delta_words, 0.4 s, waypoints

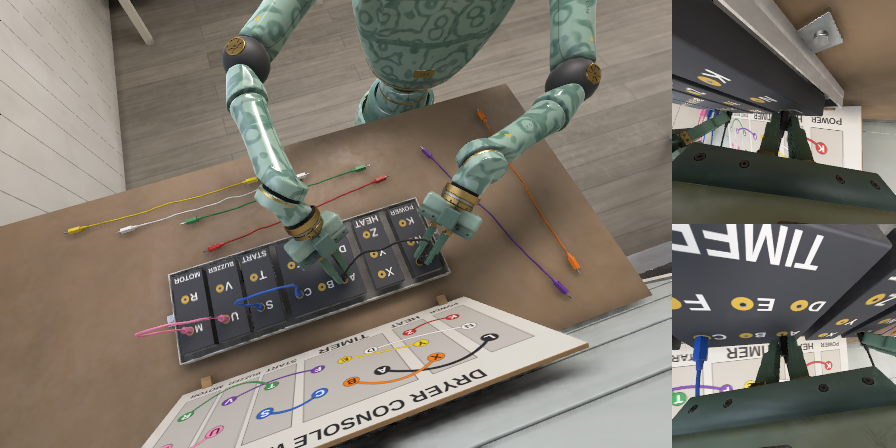R -1 630 141, 48 71 -52, 73 0 68, 12. L 169 635 180, -45 57 -69, 84 0 -54, 12. Base. Camera 1534, -2 93 37, 100 2 0

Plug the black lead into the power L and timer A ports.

R right 1 down 18 near 1 tipaway 1 tipleft 1 close 12 L down 2 near 1 tipaway 1 close 12 B500500500
